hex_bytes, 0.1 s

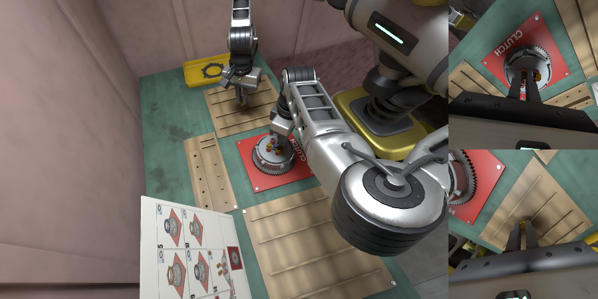R 15 507 531, 0 100 1, -93 0 38, 11. L 126 507 354, 0 100 0, -57 0 -82, 11. Base. Camera 599, -8 84 54, 100 9 0

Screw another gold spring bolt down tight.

800800800800800800FFF8008008008057FEA87FFF800800800
